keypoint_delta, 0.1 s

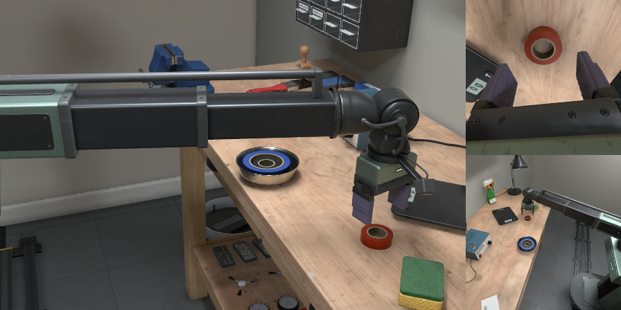R 263 537 862, 0 100 0, -83 0 -55, 79. Camera 610, 0 45 89, 100 0 0

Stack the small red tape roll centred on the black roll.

R500508500
